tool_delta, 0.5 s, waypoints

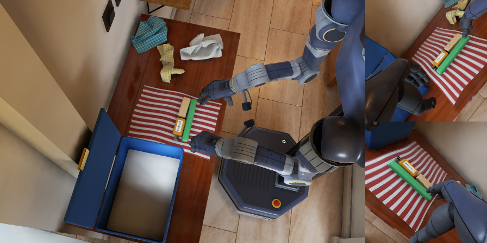R 156 1150 542, 0 100 0, -100 0 7, 96, tips 15 -12 123, 21 106 124, 4 106 125, -12 103 122, -28 103 103. L 107 1099 345, -1 100 1, 84 1 -54, 36, tips 15 -22 124, 21 -72 126, 4 -72 125, -13 -73 122, -27 -75 109. Base. Camera 1233, 2 93 37, 100 -2 0

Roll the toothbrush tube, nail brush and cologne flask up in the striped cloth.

R499501514500500500457t500527501i500475501m500476500r500477499l500475507 L500500500500500500499t500500500i500500499m500500499r500500500l500500500 B500500500
